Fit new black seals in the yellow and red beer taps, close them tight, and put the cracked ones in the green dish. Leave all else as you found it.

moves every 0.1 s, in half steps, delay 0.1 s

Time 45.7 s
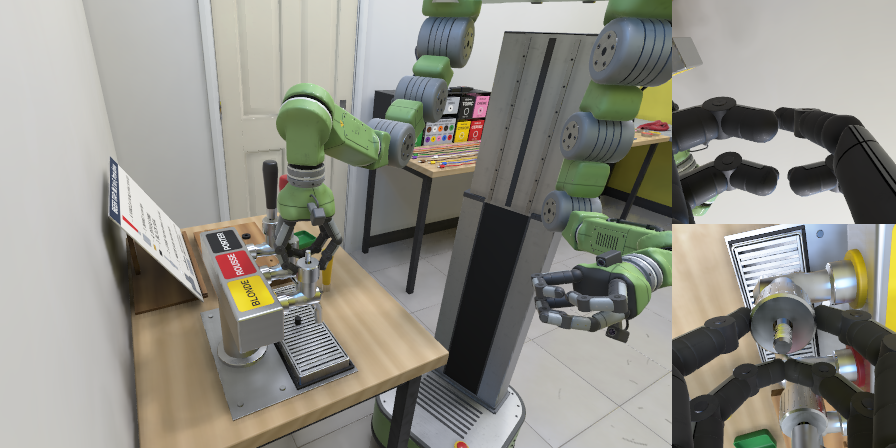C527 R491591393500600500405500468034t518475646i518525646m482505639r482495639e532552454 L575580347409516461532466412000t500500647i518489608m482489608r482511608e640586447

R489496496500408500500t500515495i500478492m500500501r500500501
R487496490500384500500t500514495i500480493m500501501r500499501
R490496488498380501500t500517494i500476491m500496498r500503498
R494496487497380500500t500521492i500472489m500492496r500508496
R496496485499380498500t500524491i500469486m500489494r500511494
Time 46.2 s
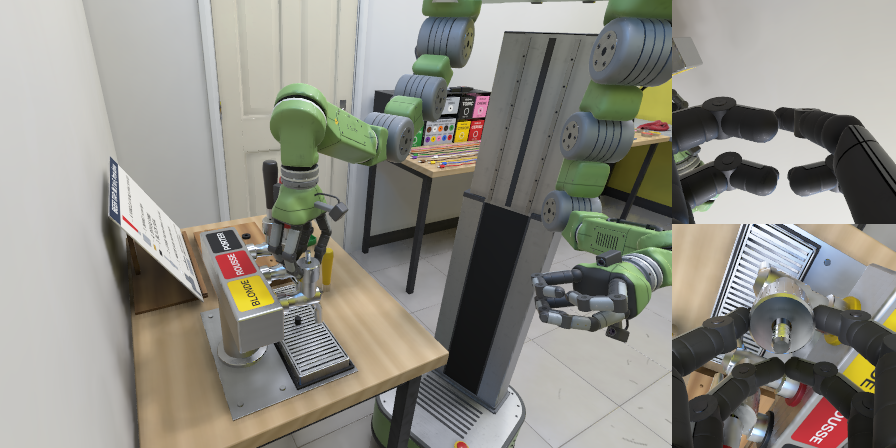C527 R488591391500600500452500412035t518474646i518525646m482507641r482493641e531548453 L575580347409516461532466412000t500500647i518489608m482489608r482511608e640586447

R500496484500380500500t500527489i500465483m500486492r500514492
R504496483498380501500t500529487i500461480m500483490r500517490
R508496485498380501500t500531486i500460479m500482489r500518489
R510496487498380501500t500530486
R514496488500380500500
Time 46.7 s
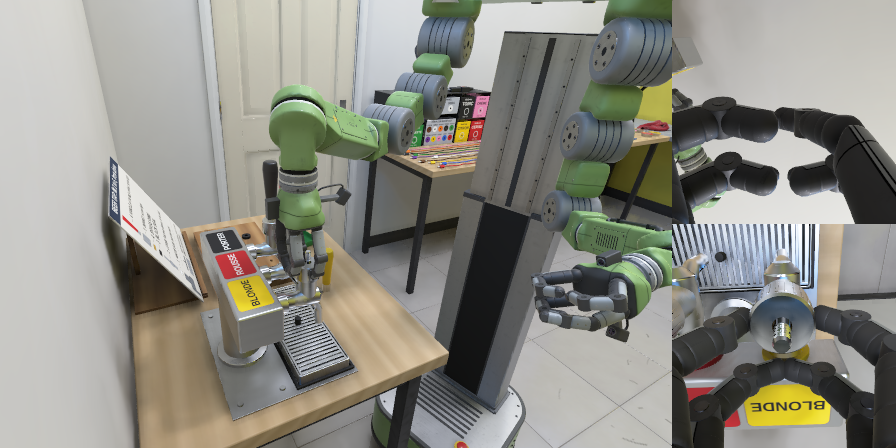C527 R489591387500600500554500416034t518475646i518525646m482505639r482495639e530543450 L575580347409516461532466412000t500500647i518489608m482489608r482511608e640586447

R516496492500380500500m500483490
R517496496499380498500
R518496500499380498500e510486502 Le499500496
R518496503498380501500
R519496507498380501500
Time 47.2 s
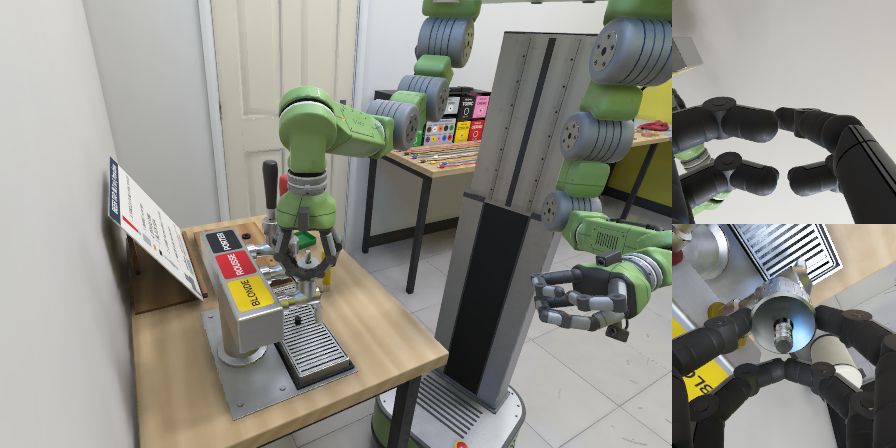C527 R493591385501600500600499506034t518475645i518525646m482505639r482495639e532541450 L575580347409516461532466412000t500500647i518489608m482489608r482511608e640586447

R517496512500380500500
R516496513500380500500
R513496515500380500500
R510496518498380501500t500528488r500517490
R505496519498378501500
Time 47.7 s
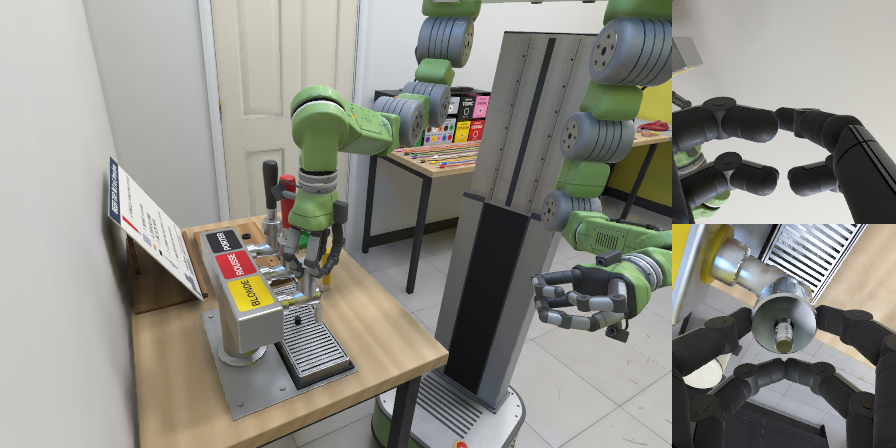C527 R496591388500600500533500594034t518476645i518525646m482505639r482495639e536540454 L575580347409516461532466412000t500500647i518489608m482489608r482511608e640586447

R501496520500378500500
R497496518500380500500
R494496518500380500500t500522492i500468486m500487493r500513493
R490496516498380501500t500507498i500488497m500495498r500505498
R489496512500394500500t500499500i500500501m500501500r500499500
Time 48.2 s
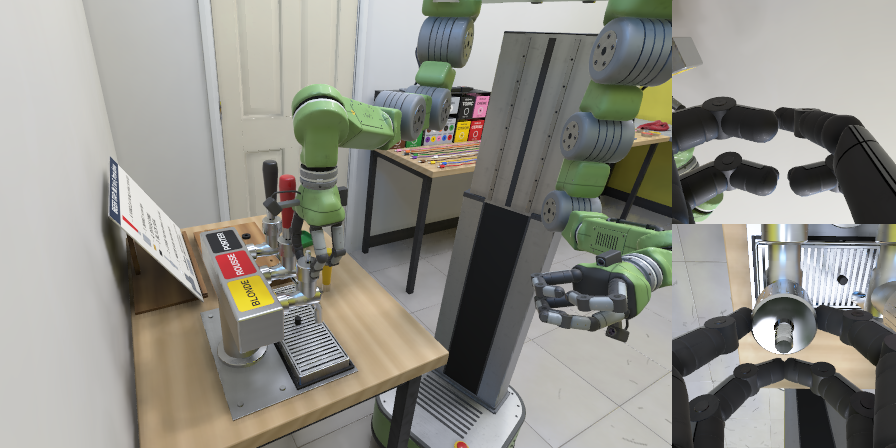C527 R496591392500600500442500581034t518475645i518525646m482505639r482495639e537537457 L575580347409516461532466412000t500500647i518489608m482489608r482511608e640586447

R498496504500472500500t500499500i500501500m500501500r500499500
R507498496500558500500t500499500i500501500m500501500r500499500
R514500491500606500500t500498500i500501500m500502500r500498500
R512498490500614500500t500495500i500504500m500507502r500493502
R508498488500616500500i500505499m500516504r500484504
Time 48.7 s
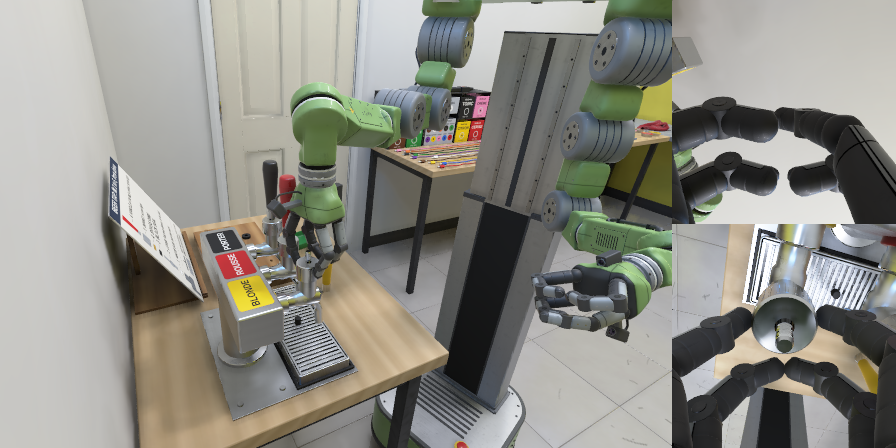C527 R496590391500600500439500579040t518472646i518529647m482508640r482492640e536537457 L575580347409516461532466412000t500500647i518489608m482489608r482511608e640586447

R504498486500616500500t500498501i500504500m500518505r500482505
R501500486500616500500t500501501i500501500m500515504r500486504
R498498486500616500500i500498500r500491502
R494498487500616500500t500501500m500505501r500495501
R490498488500616500500
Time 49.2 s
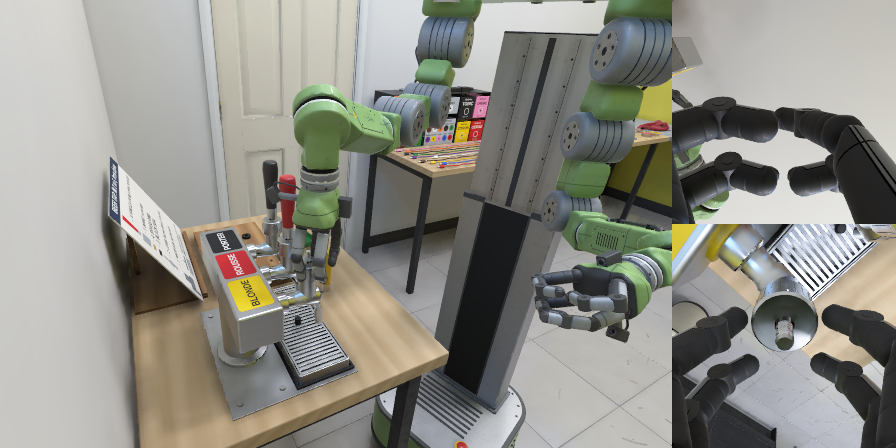C527 R497590387500600500537500593047t518469647i518532646m482528646r482473646e536540453 L575580347409516461532466412000t500500647i518489608m482489608r482511608e640586447

R488500492500614500500
R485498494500616500500
R483498498500616500500
R483496501498616501500
R484498506500616500500
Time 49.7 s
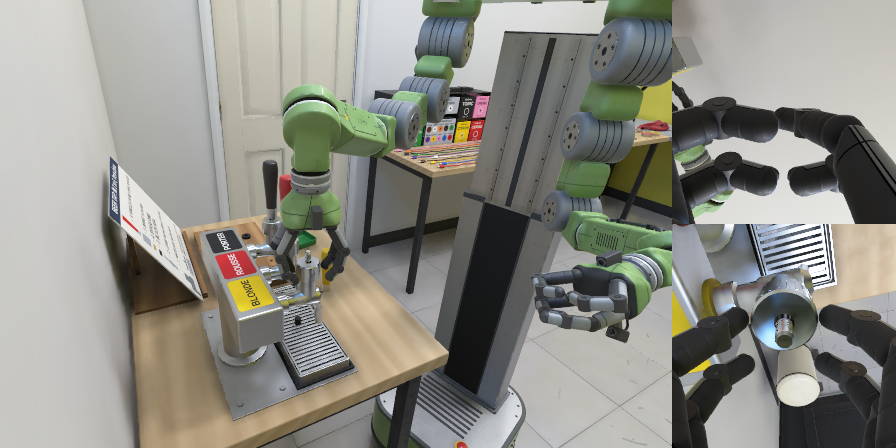C527 R493590384501600500599499517045t518470647i518531646m482530646r482470646e533541450 L575580347409516461532466412000t500500647i518489608m482489608r482511608e640586447

R484498508500616500500
R486498512500614500500
R489500515500614500500
R491498518500616500500
R493498519500616500500
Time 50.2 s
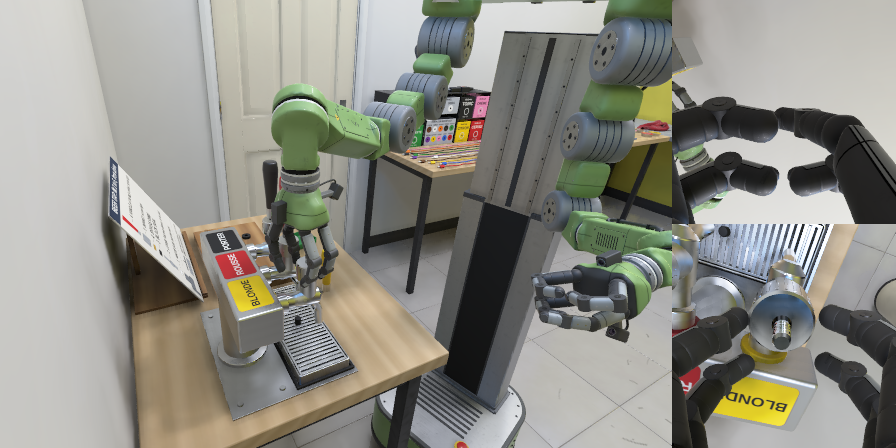C527 R489590386500600500565499424045t518470647i518531646m482530646r482470646e531543450 L575580347409516461532466412000t500500647i518489608m482489608r482511608e640586447

R495498519500616500500
R499500521502616499500
R504498520502616499500
R508498519500614500500
R511498517500614500500
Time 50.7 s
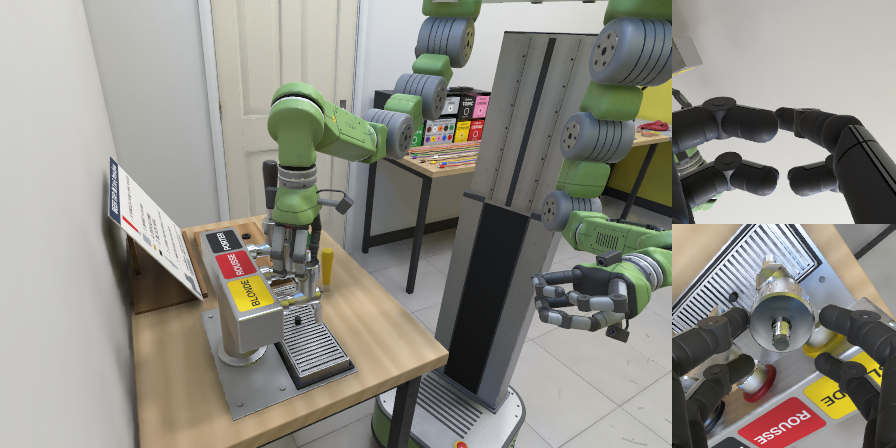C527 R488590390500600500468500405045t518470647i518531646m482530646r482470646e530547452 L575580347409516461532466412000t500500647i518489608m482489608r482511608e640586447

R514500517500616500500t500503500i500498501m500498501r500502501
R516498513500616500500t500509500i500492501m500492501r500508501
R516498510502608499500t500512500i500488500m500488500r500512500
R511498507502570499500t500503499i500496499m500496499r500504499
R504500505500528500500t500513494i500480492m500483493r500517493
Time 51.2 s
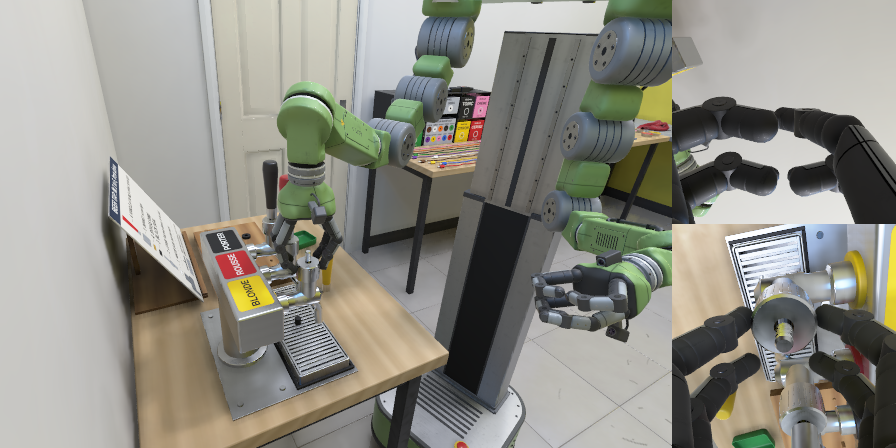C527 R491590393500600500403500476037t518474648i518527648m482524647r482476647e532552454 L575580347409516461532466412000t500500647i518489608m482489608r482511608e640586447

Rt500525488i500464482m500470484r500530484
Rt500530485i500457477m500466480r500534480
R498496504500492500500t500530486i500459479m500479488r500521488
R493494504500450500500t500533485i500456477m500479489r500521488
R486494499500406500500
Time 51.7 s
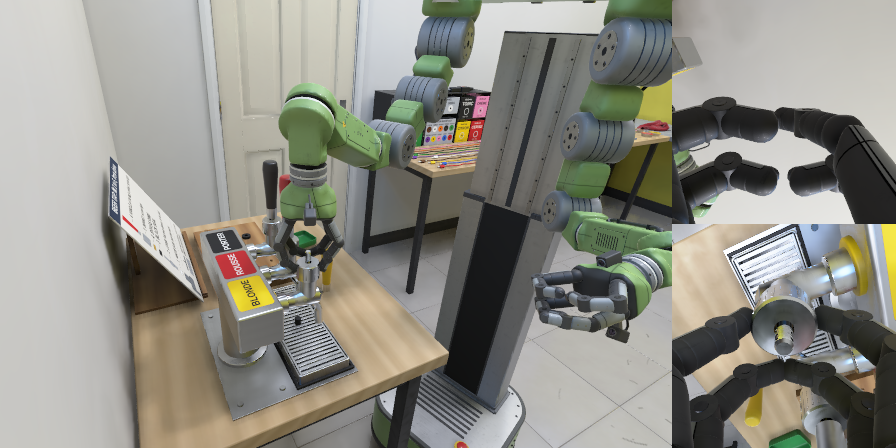C527 R492591393500600500401500487034t518476646i518526646m482505639r482495639e533552454 L575580347409516461532466412000t500500647i518489608m482489608r482511608e640586447

R483494496498380501500i500455477m500479488
R484494493498376501500
R487496487497374500500
R490496485499374498500
R494494484498376501500
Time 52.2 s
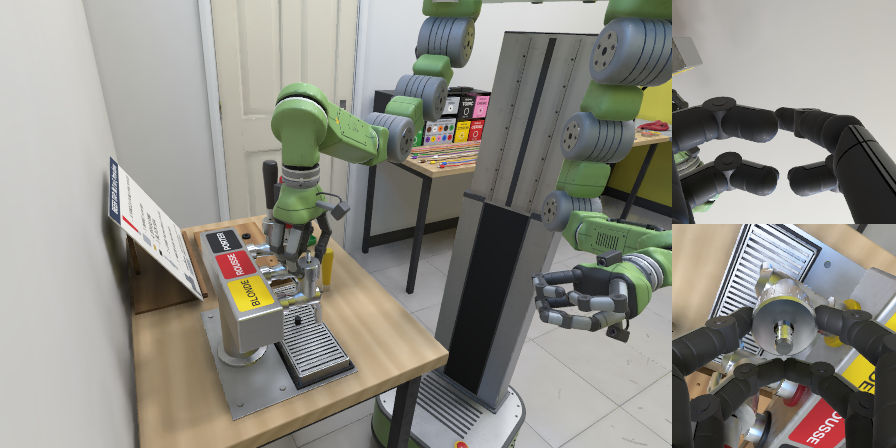C527 R489591391501600500465500406034t518476646i518525646m482505640r482495640e530547452 L575580347409516461532466412000t500500647i518489608m482489608r482511608e640586447

R499494483498376501500
R502494483498374501500
R507494484498374501500
R511494485498374501500
R513494487500376500500
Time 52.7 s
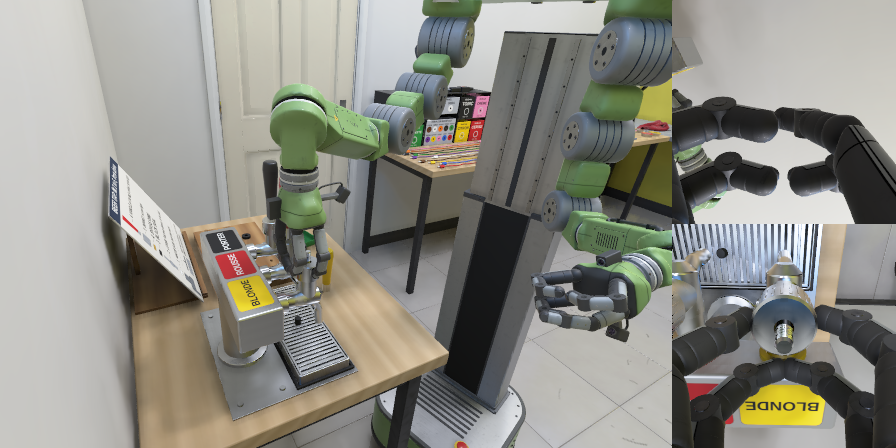C527 R489591387500600500559500420034t519476646i518525646m482505640r482495640e531543450 L575580347409516461532466412000t500500647i518489608m482489608r482511608e640586447

R516494492499374498500
R519494495497374500500
R520496499498374501500
R521496503498374501500
R521494506500374500500
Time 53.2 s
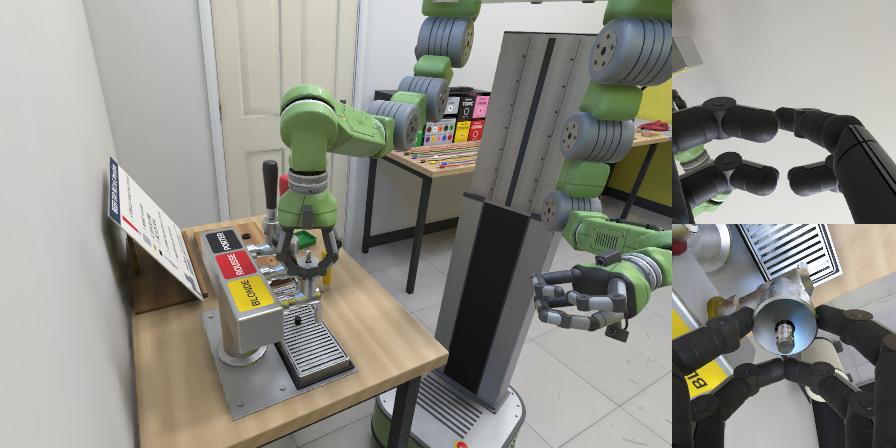C527 R493591385500600500599500516034t519476646i518526646m482505640r482495640e533542450 L575580347409516461532466412000t500500647i518489608m482489608r482511608e640586447

R519496510500374500500
R517496514500376500500
R514496517500374500500
R508496519500374500500
R505496522499374498500
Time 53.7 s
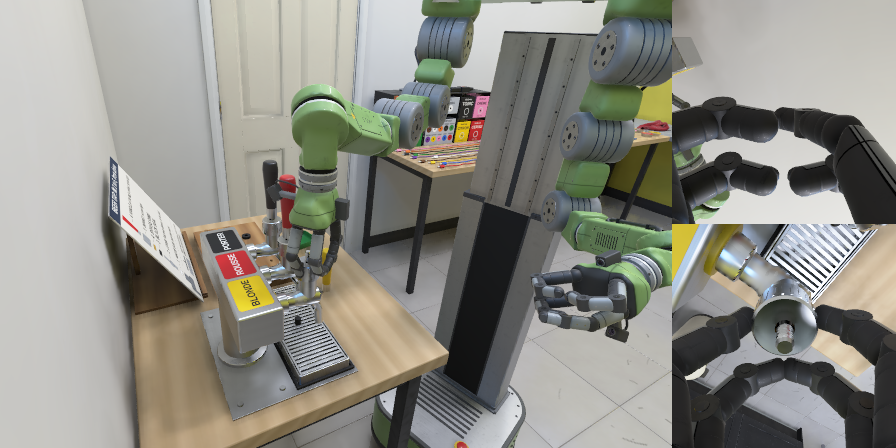C527 R496590388500600500530500595034t518476646i518526646m482505640r482495640e536541453 L575580347409516461532466412000t500500647i518489608m482489608r482511608e640586447

R501496520499374498500
R497496521500376500500t500525490i500464484m500484491r500517491
R493496519498376501500t500509498i500486497m500494498r500506498
R492496515498392501500t500499500i500500501m500501500r500499500
R498496507500470500500i500501500
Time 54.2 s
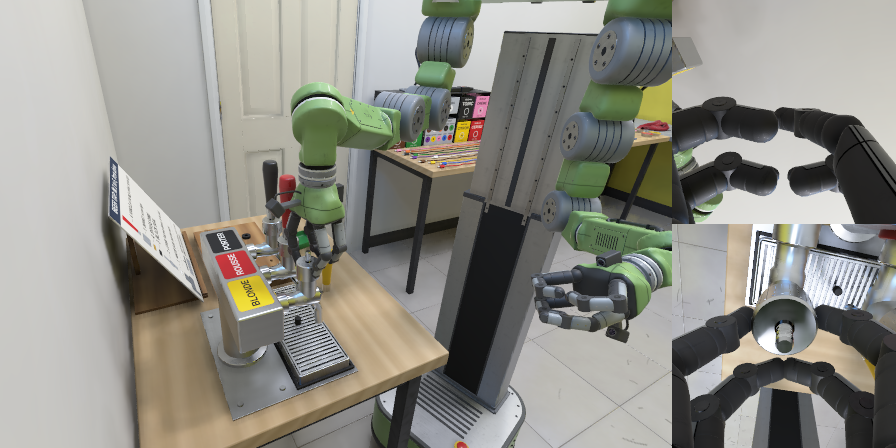C527 R495590392500600500428500569035t519476646i518526647m482505640r482494640e536538457 L575580347409516461532466412000t500500647i518489608m482489608r482511608e640586447

R509498498500556500500t500499499i500501499m500501499r500499499
R514498491500606500500t500499499i500502499m500502499r500499499
R511498488500616500500t500495500i500505500m500508502r500492502
R507498486500616500500t500493501i500505500m500517505r500484505
R503500485500616500500t500496500i500503500m500518505r500482505
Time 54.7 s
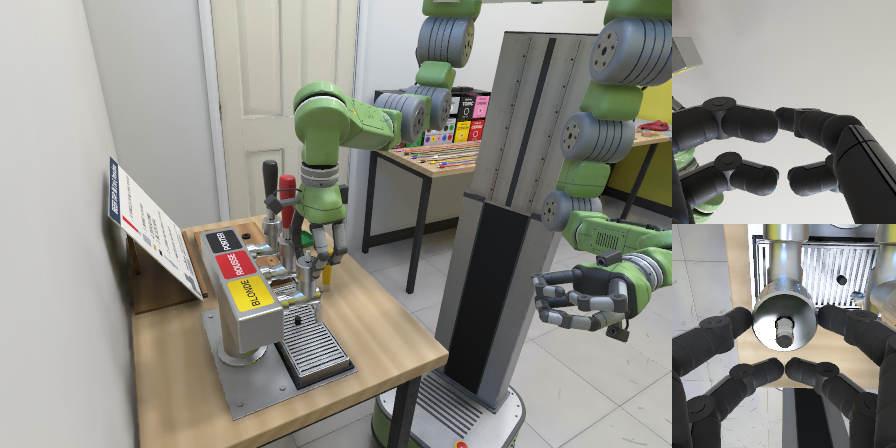C527 R497590390500600500468500595045t519470646i518531647m482511641r482488641e536540455 L575580347409516461532466412000t500500647i518489608m482489608r482511608e640586447

R500500484499616498500t500501500i500499500m500514504r500486504
R497498487500616500500m500509502r500492502
R493498488500616500500i500498500r500495501
R491498489500616500500
R488498492500616500500
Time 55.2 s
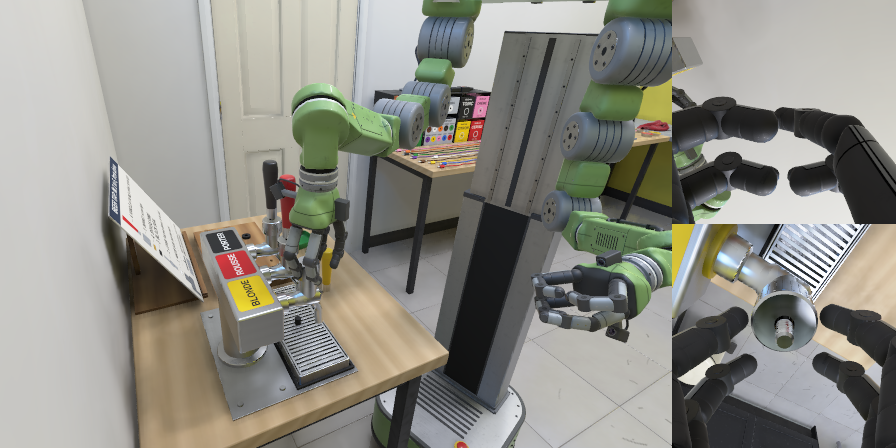C527 R496590386500600500557500582046t519470646i518531647m482529646r482471646e535541452 L575580347409516461532466412000t500500647i518489608m482489608r482511608e640586447

R485498494500616500500
R483498498500616500500
R484498503500614500500
R484498506500614500500
R484498508500616500500
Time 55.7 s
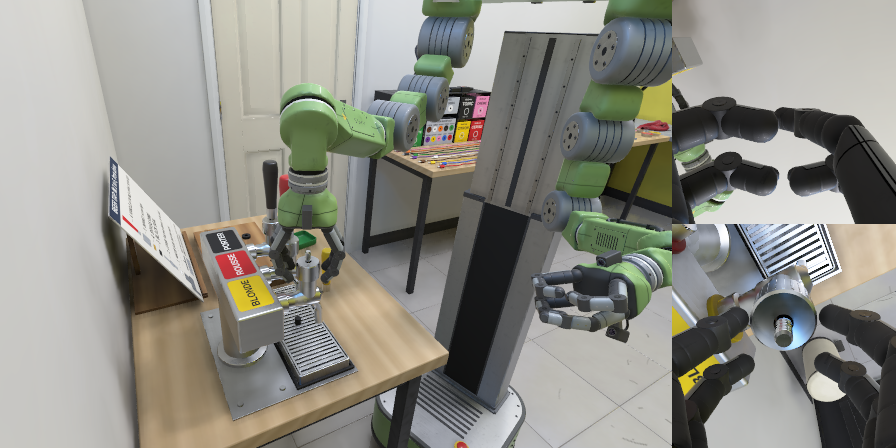C527 R492590385501600500600499494045t519470646i518531647m482530646r482470646e532541449 L575580347409516461532466412000t500500647i518489608m482489608r482511608e640586447

R486498512500616500500
R489498515500616500500
R491498518500616500500
R493498519500616500500
R497498521500614500500
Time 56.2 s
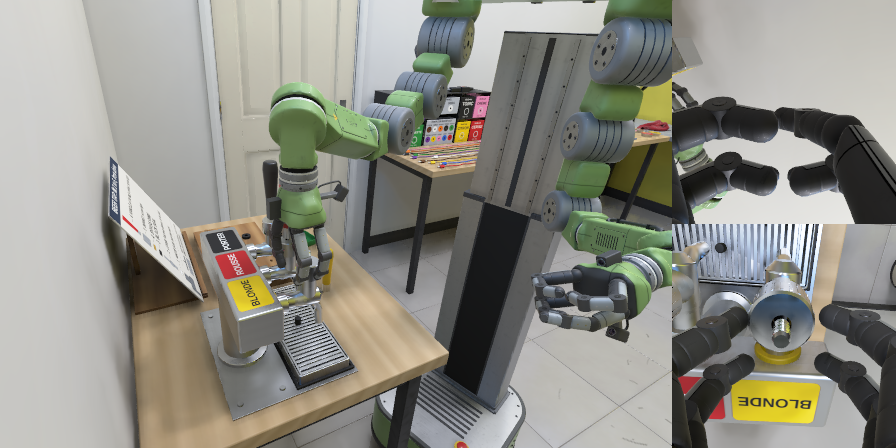C527 R488590387500600500546499411045t519470646i518531647m482530646r482470646e530544450 L575580347409516461532466412000t500500647i518489608m482489608r482511608e640586447

R501500523500616500500
R504500520500616500500
R508498519502616499500
R511498517502614499500
R513498515500614500500t500502501i500497500m500498501r500502501
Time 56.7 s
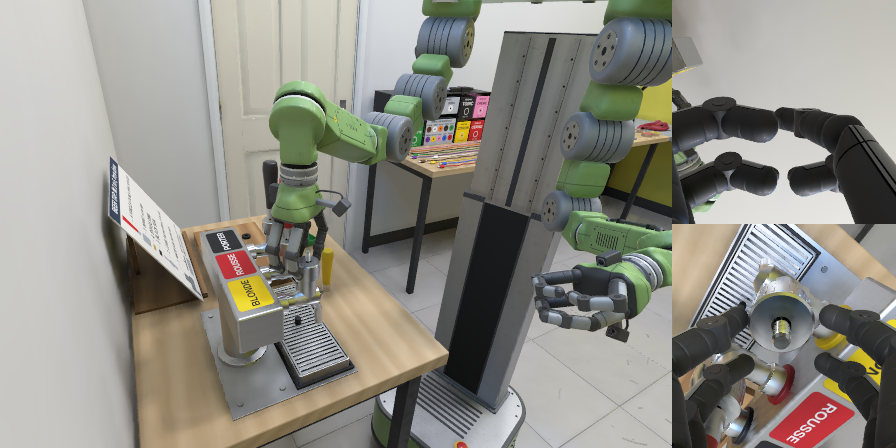C527 R489590391500600500447500415045t519470646i518531647m482530646r482470646e531549453 L575580347409516461532466412000t500500647i518489608m482489608r482511608e640586447

R516498513500614500500t500508501i500491500m500492501r500508501
R518498509500608500500t500512500i500488500m500488500r500512500
R512498505500570500500t500507497i500490497m500490497r500510497
Rt500518492i500474489m500477490r500523490
R500500503502504499500t500526487i500461480m500469483r500531483
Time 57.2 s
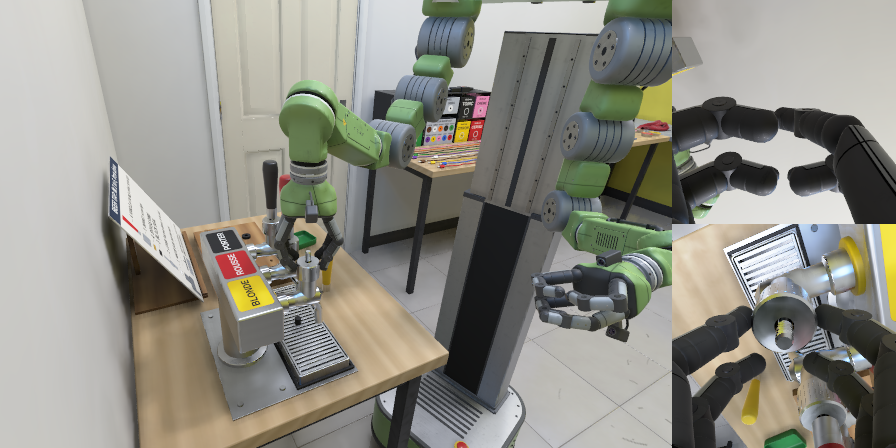C527 R492590393500600499400500490036t518474647i518527647m482518645r482482645e533553455 L575580347409516461532466412000t500500647i518489608m482489608r482511608e640586447

Rt500525489i500463482m500476487r500524487
R501496504500500500500t500529488i500460481m500483491r500517491
R501496504t500524492i500468488m500491497r500510497
R500496503498492501500t500517495i500477493m500499501r500501501
R493496501500452500500
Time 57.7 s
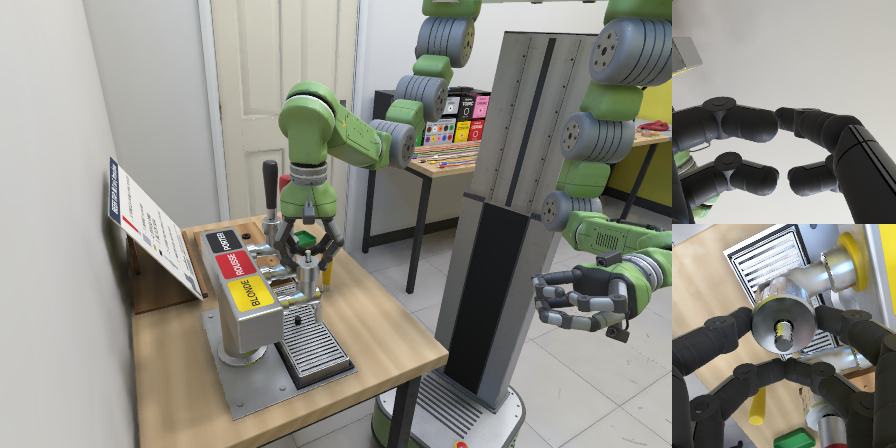C527 R492590393500600500400500491034t518475646i518525646m482505640r482494640e533552454 L575580347409516461532466412000t500500647i518489608m482489608r482511608e640586447

R486496499500406500500t500517495i500476492r500502499
R485496494500380500500t500519494i500474491m500495498r500505498
R485496492497376500500t500522492i500470488m500491495r500509495
R490498488497376500500t500525490i500466485m500487493r500513493
R493496485498376501500t500528488i500462482m500484491r500516491
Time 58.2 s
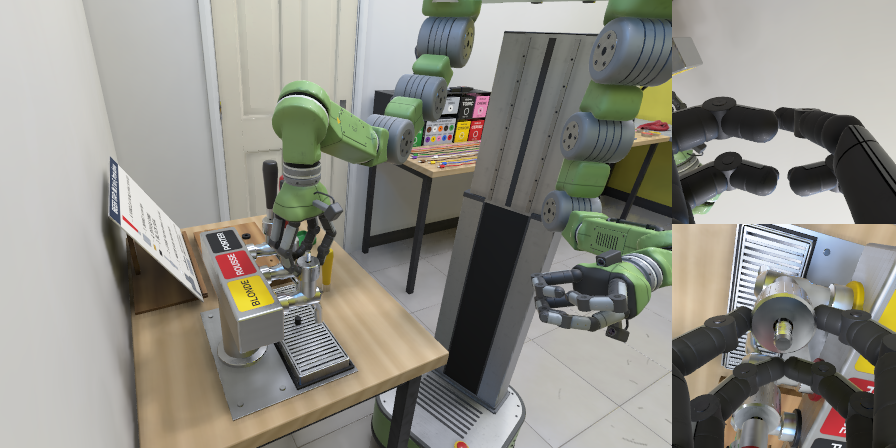C527 R489590392500600500435500424035t519474647i518525646m482506641r482494641e531549453 L575580347409516461532466412000t500500647i518489608m482489608r482511608e640586447

R497496484500376500500t500531486i500459479m500481489r500519489
R500496484500378500500t500534484i500455475m500478486r500522486
R504496483498376501500
R508496485498376501500
R513496487498376501500
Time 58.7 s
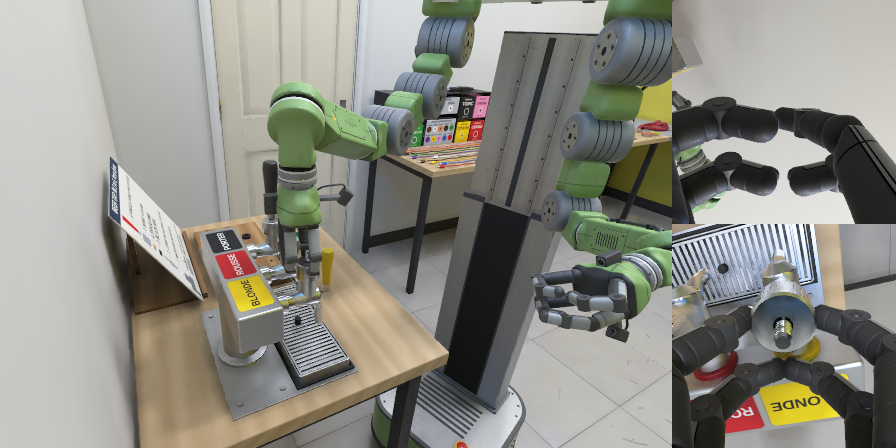C527 R488590387500600500538500408034t519475646i518525646m482505640r482495640e530544450 L575580347409516461532466412000t500500647i518489608m482489608r482511608e640586447

R515496490500376500500
R518496493500376500500
R519496497499376498500
R520496502499376498500
R519496505500376500500
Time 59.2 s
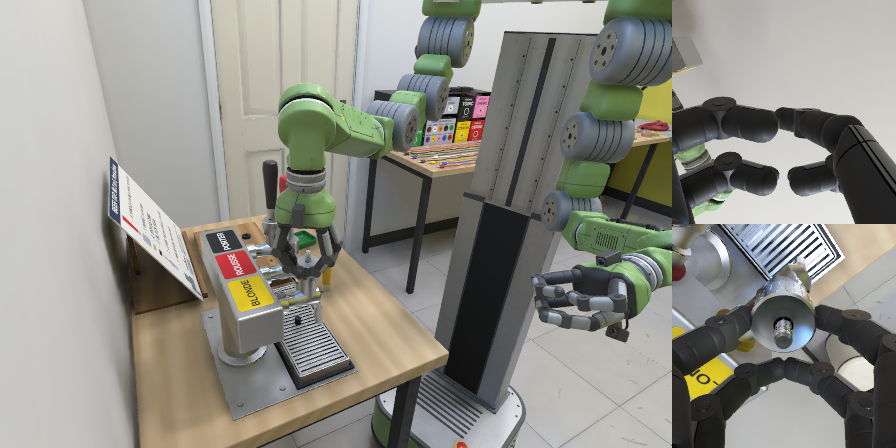C527 R492590385500600500600500492034t519475646i518525646m482505640r482495640e532542449 L575580347409516461532466412000t500500647i518489608m482489608r482511608e640586447

R519498510500376500500
R517498514498376501500
R514498517498376501500
R511498519500376500500
R505498519500376500500e504482515 Le499500496
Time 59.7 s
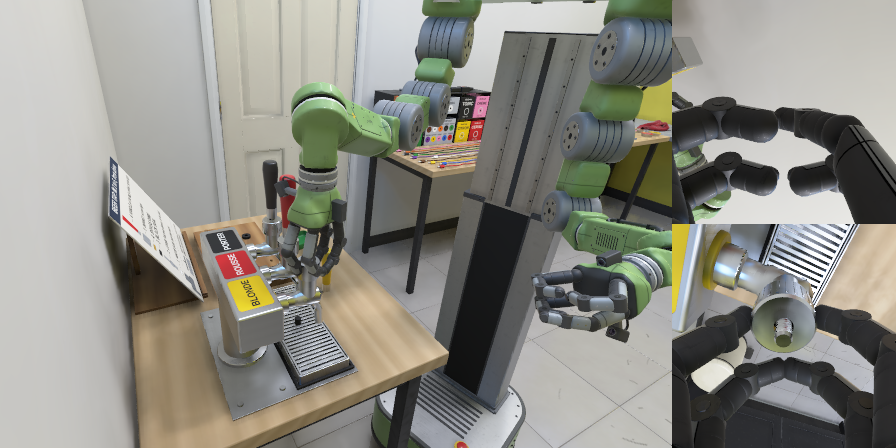C527 R496590387500600499552501585034t519475646i518525646m482505640r482495640e535542452 L575580347409516461532466412000t500500647i518489608m482489608r482511608e640586447

R501498520500376500500
R497498521500376500500
R495496519500384500500
R496482514500426500500
R499468508500470500500
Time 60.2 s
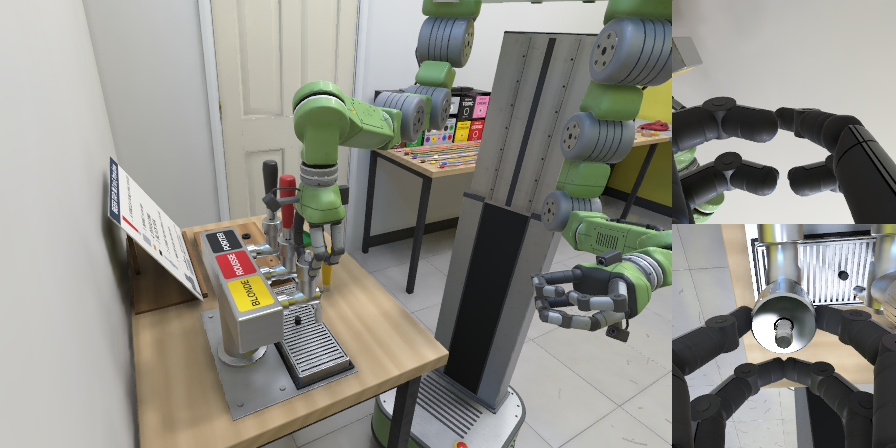C527 R496589392500600500442500582034t519475646i518525646m482505640r482495640e537537457 L575580347409516461532466412000t500500647i518489608m482489608r482511608e640586447

R500456503
R500454503
R501452502
R501456504
R503464503
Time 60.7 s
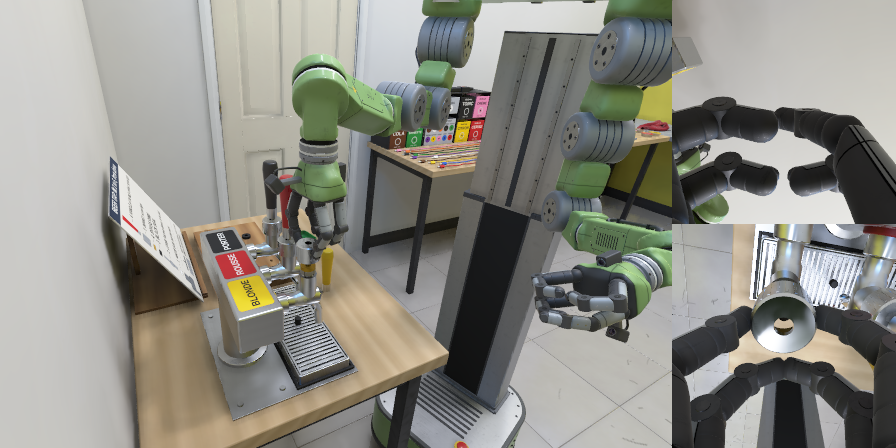C527 R496580392500600500438500578034t519475646i518525646m482505640r482495640e536532456 L575580347409516461532466412000t500500647i518489608m482489608r482511608e640586447

R500474503
hold
R500494503
hold
hold
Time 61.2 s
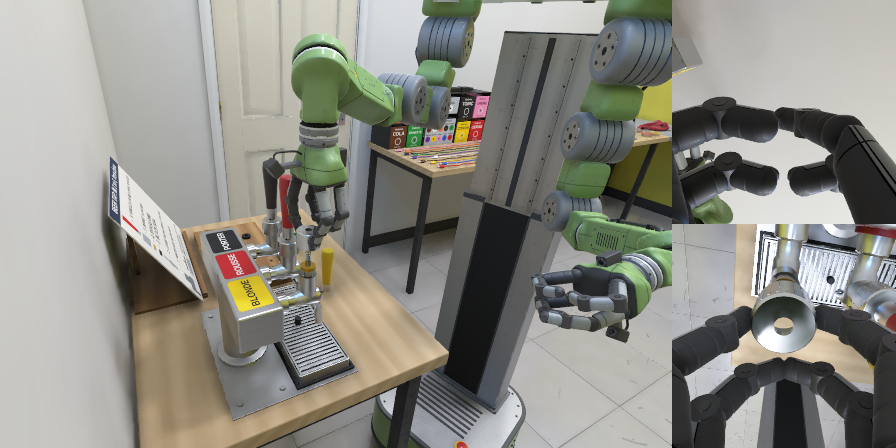C527 R496575392500600500438500578034t519475646i518525646m482505640r482495640e536528456 L575580347409516461532466412000t500500647i518489608m482489608r482511608e640586447

R515490506500516500500
R532484510500534500500
R550482516500554500500
R563490523500570500500
R572508531500586500500e542522535 Le499500496
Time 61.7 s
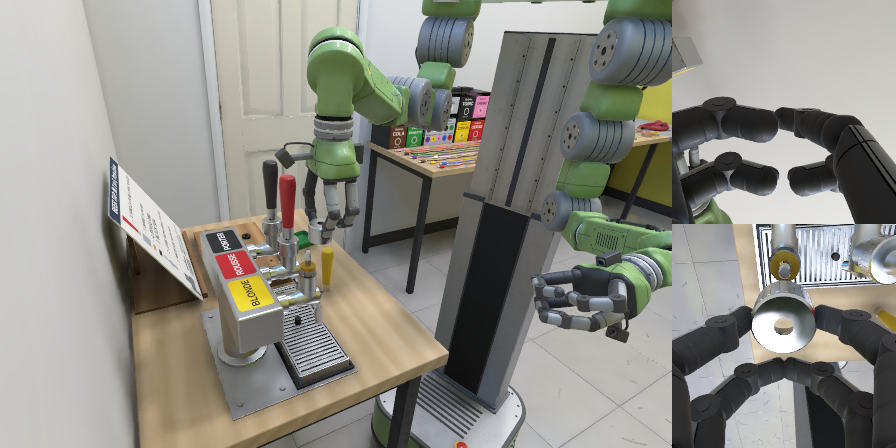C527 R503572394500600500462500593034t519475646i518525646m482505640r482495640e539530458 L575580347409516461532466412000t500500647i518489608m482489608r482511608e640586447

R575530537500600500500t499533485i501455475e546528543
R569550539502608499500i501455475e543546545 Le500500497
R562562540502612499500i501455475e539556543
R552572540502612499500i501455475e532566541 Le500502497
R543576539502612499500e528574539 Le500498497
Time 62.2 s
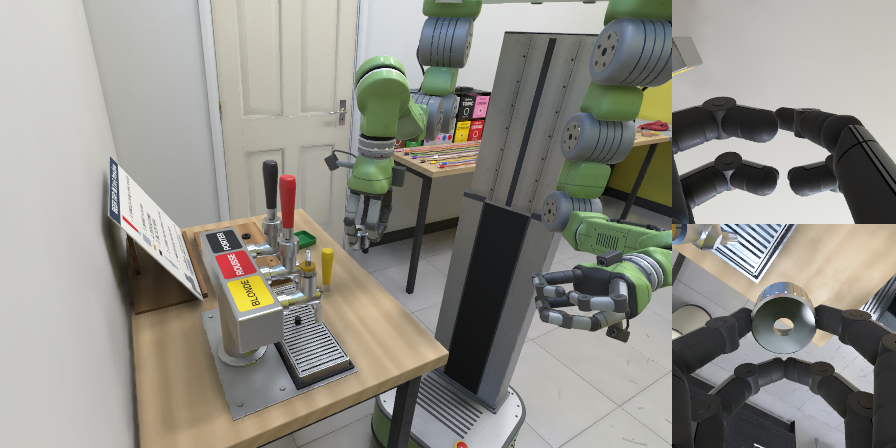C527 R521585403500600500558501581034t518475646i518525646m482505640r482495640e552544471 L575580347409516461532466412000t500500647i518489608m482489608r482511608e640586447

R536578540502612499500e523578540 Le500494500
R535580541500612497500e522578542 Le500496500
R531584544500612500500
R527584545500612500500
R523588546502612499500
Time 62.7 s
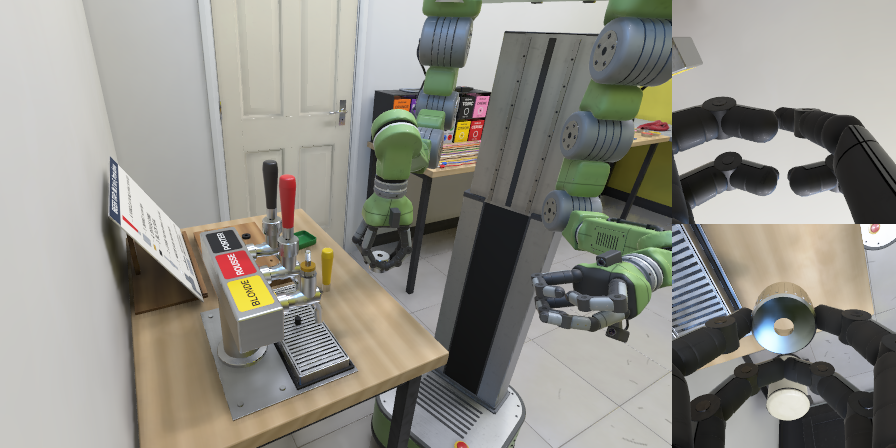C527 R529604412500600500600500505034t518475646i518525646m482505640r482495640e557560480 L575580347409516461532466412000t500500647i518489608m482489608r482511608e640585447

R519588544502610499500
R513586541500604500500
R511582535500594500500
R506572526500580500500
R503566519500564500500
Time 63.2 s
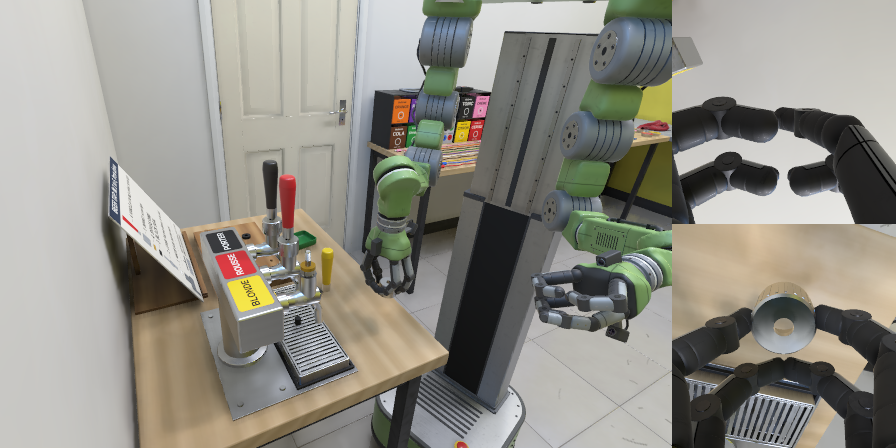C527 R533627422500600500566500425034t518475646i518525646m482505640r482495640e562576492 L575580347409516461532466412000t500500647i518489608m482489608r482511608e640585447

R501560510500536500500
R499558506500514500500
R500544503
R501532502
R501520502
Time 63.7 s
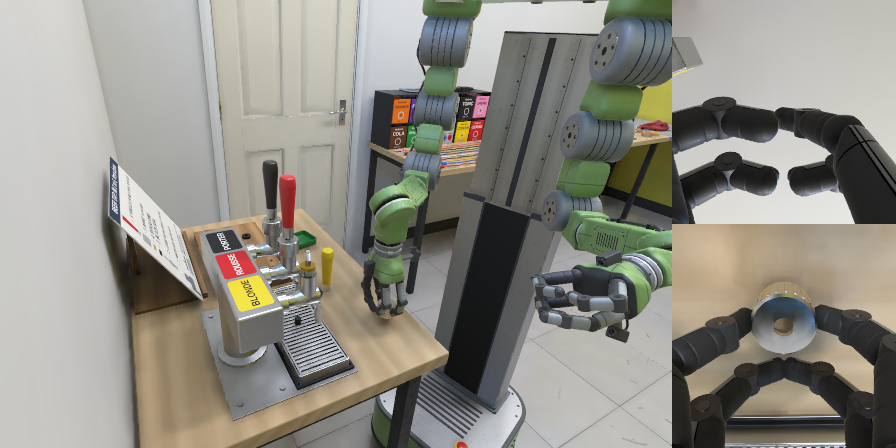C527 R533642424500600500547500412034t518475646i518525646m482505640r482495640e563581495 L575580347409516461532466412000t500500647i518489608m482489608r482511608e640585447

R501514502
R500510503
R501510502
hold
hold
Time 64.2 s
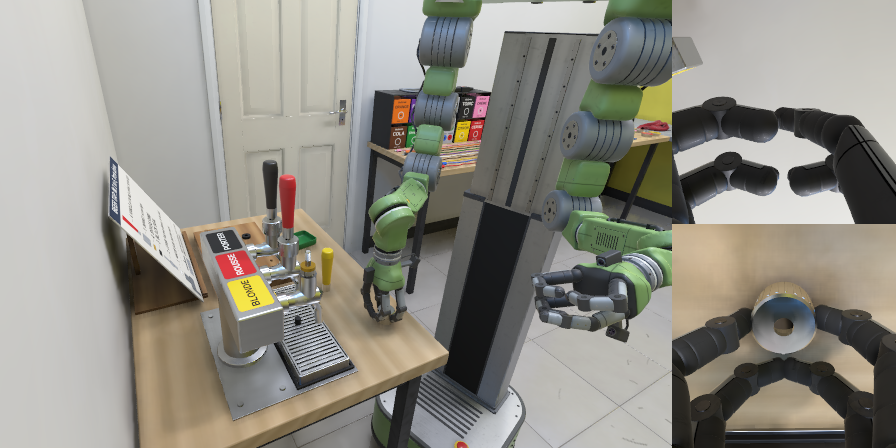C527 R533645424500600500547500412034t518475646i518525646m482505640r482495640e563581495 L575580347409516461532466412000t500500647i518489608m482489608r482511608e640585447

hold
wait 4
Rt501523491i500461483m500483490r500517490
Rt501511499i500480495m500500503r500500503
Rt501484506i500512506m500528511r500473511
Rt500459503i500538503m500552510r500448510
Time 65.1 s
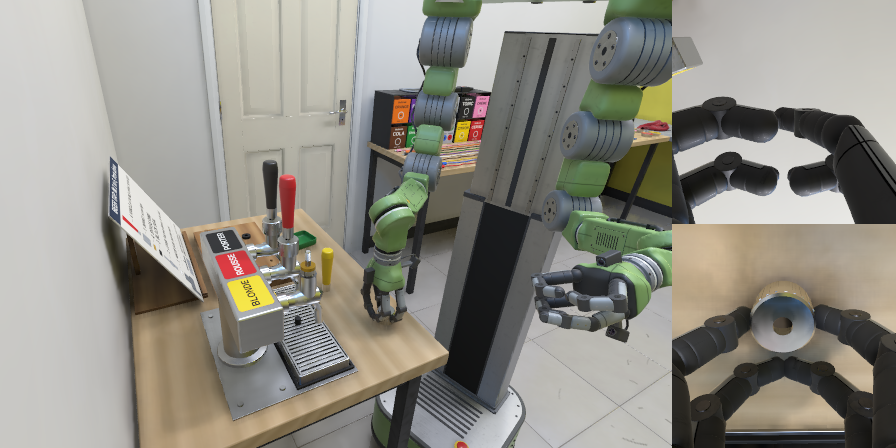C527 R533645424500600500547500412038t519472649i518526648m482511645r482489645e563581495 L575580347409516461532466412000t500500647i518489608m482489608r482511608e640585447

Rt500460500i500543500m500554504r500446504
Rt500470495i500535495m500538497r500462497
R500500500i500519495m500525494r500476494
Rt500493497m500514496r500486496
hold
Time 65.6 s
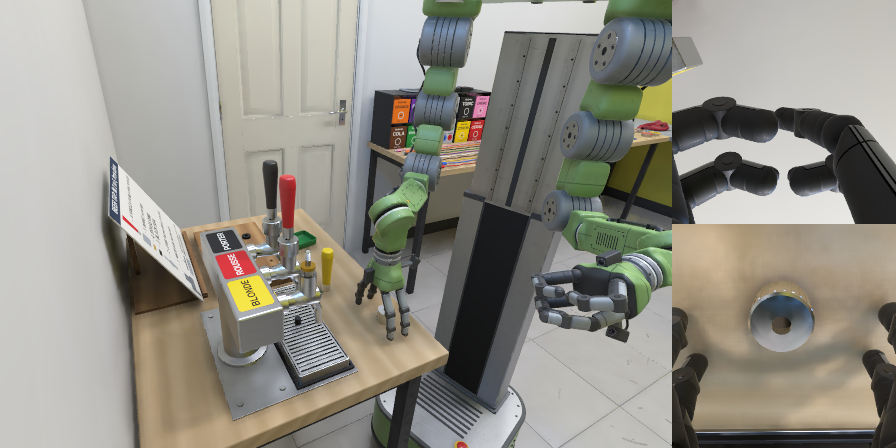C527 R533645423500600500547500412126t519428648i518572647m482569648r482431648e563581494 L575580347409516461532466412000t500500647i518489608m482489608r482511608e640585447

hold
R501476504
R500454503t500506500i500497500m500497500r500503500
R498442501t500512500i500492500m500492500r500508500
R500444500t500512500i500488500m500488500r500512500
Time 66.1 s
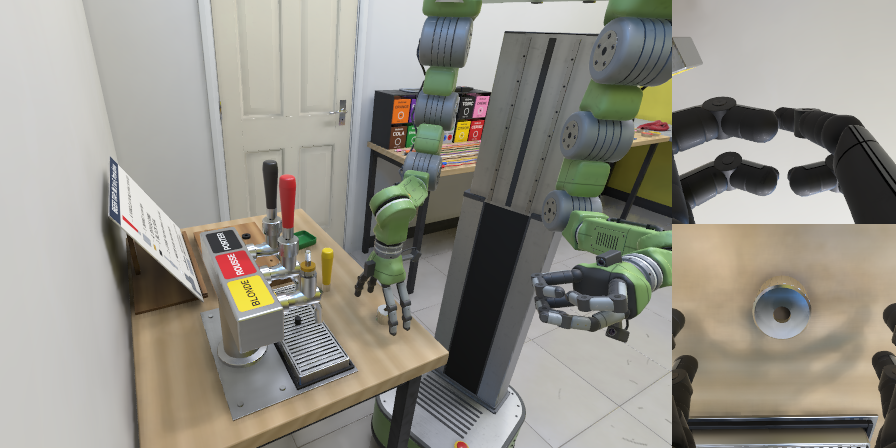C527 R533639424500600500547500412126t519430647i518572647m482571647r482428647e563581495 L575580347409516461532466412000t500500647i518489608m482489608r482511608e640585447

R497448497t500510500i500489500m500489500r500511500
R495454494500500500500t500506500i500489500m500489500r500511500
R491458489t500505500i500489500m500489500r500511500
R490462488t500504500i500489500m500489500r500511500
R488462486t500506500i500489500m500489500r500511500
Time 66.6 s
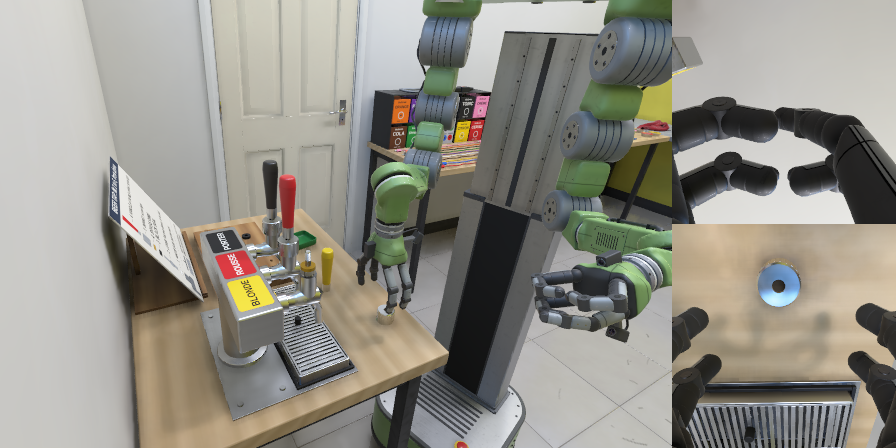C527 R532627422500600500547500412094t519444647i518553647m482553647r482447647e562578492 L575580347409516461532466412000t500500647i518489608m482489608r482511608e640585447

R488462486t500507500i500489495m500489495r500511495
R489464483t500508500i500489491m500489491r500511491
R487464482t500508499i500488485m500488485r500512485
R486464480t500509495i500489488m500489488r500511488
R485464482t500509492i500490493m500490493r500510493
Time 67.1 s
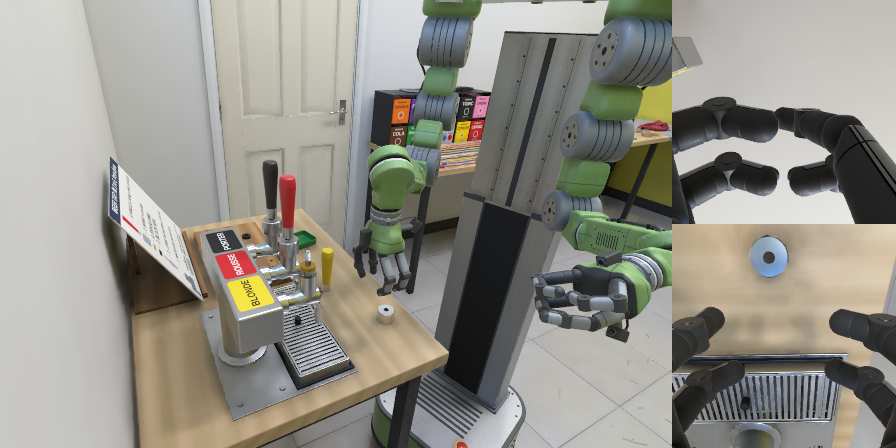C527 R528617417500600500547500412062t519455646i518534635m482534635r482466635e559574486 L575580347409516461532466412000t500500647i518489608m482489608r482511608e640585447

R483464480t500509489i500497498m500497498r500503498
R485466482t500511488i500496499m500496499r500504499
R485466479t500509492
R485466479t500506498i500499500m500499500r500501500
R483466480t500500502i500491497m500491497r500509497
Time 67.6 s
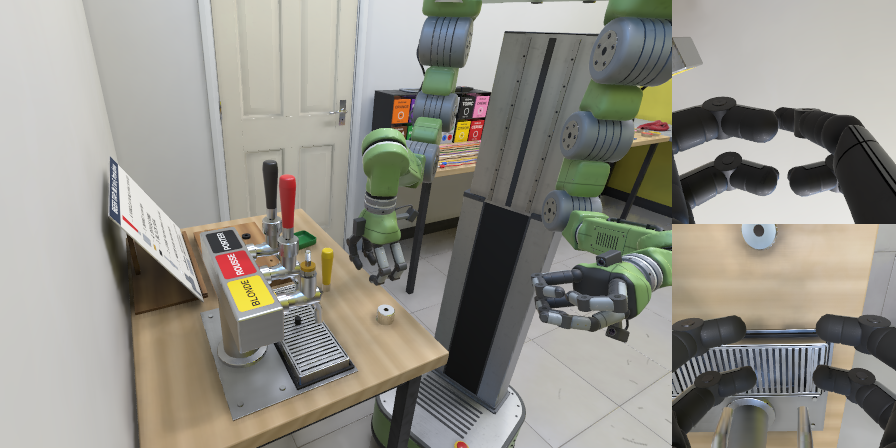C527 R524609411500600500547500412039t519471631i518526630m482526630r482474630e555569479 L575580347409516461532466412000t500500647i518489608m482489608r482511608e640585447

R483468480t500502499i500499500m500499500r500501500
R483466480t500502498
R483468480
R482468478e485466476 Le500502500
R482468478e484466474
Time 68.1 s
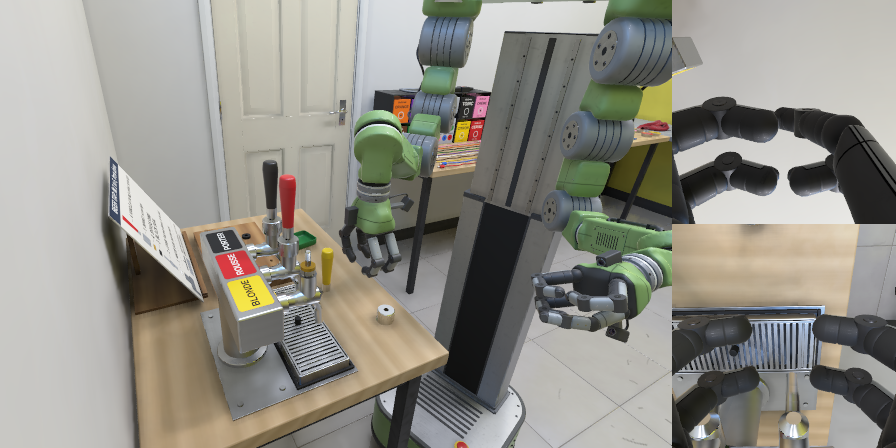C527 R520601405500600500547500412034t519474630i518525630m482525630r482475630e552563472 L575580347409516461532466412000t500500647i518489608m482489608r482511608e640585447

R483466480e486464477 Le499500496
R482466478e485466476
R482468478e485466476 Le500500500
R481468480e485472476
R481470480e484474474
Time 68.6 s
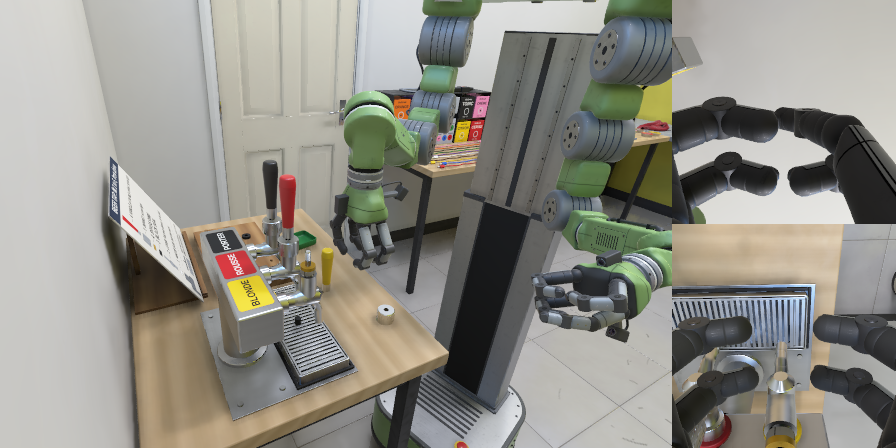C527 R515593399500600500547500412035t519474630i518525630m482525630r482475630e548554466 L575581347409516461532466412000t500500647i518489608m482489608r482511608e640585447

R481468480e483474473
R479470481e481472474
R479470481e481472474
R478470480e481470474
R475470479e480470473
